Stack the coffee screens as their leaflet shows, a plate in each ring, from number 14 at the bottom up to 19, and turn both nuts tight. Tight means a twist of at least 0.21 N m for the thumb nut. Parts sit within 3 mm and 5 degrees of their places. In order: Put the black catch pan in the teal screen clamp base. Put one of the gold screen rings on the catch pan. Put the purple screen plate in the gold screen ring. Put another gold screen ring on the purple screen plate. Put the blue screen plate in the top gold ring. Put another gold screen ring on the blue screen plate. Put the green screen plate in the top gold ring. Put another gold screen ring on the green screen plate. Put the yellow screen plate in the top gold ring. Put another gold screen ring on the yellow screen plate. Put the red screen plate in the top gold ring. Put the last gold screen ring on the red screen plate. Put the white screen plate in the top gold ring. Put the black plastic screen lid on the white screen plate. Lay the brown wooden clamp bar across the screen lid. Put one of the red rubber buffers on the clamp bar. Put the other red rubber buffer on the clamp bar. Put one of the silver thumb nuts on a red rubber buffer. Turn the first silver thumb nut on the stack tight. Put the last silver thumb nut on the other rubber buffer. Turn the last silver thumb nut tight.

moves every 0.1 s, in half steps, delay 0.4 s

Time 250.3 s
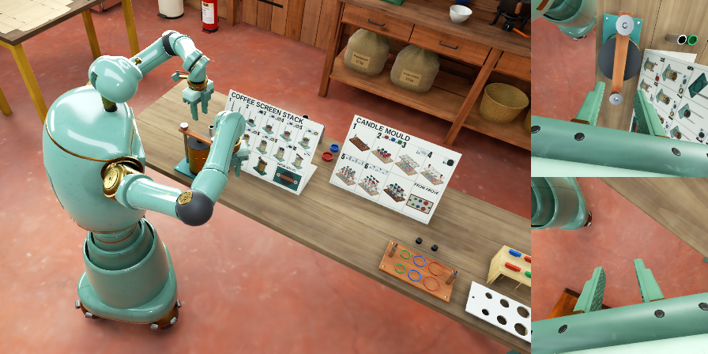C547 R490750480500600500596500527040e471705411 L459745549500600500559500581041e428710611

hold
hold
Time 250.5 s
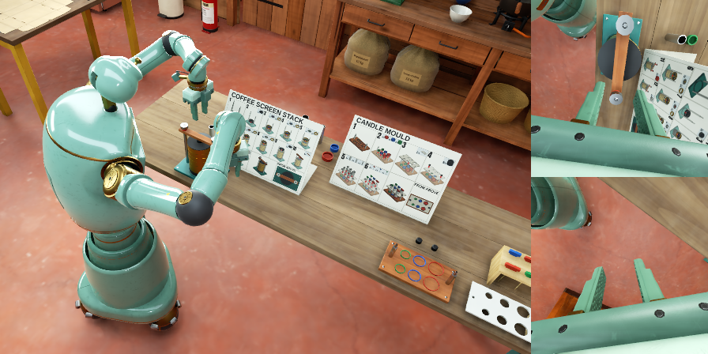C547 R490750480500600500596500527040e471705411 L459745549500600500559500581041e428710611

done
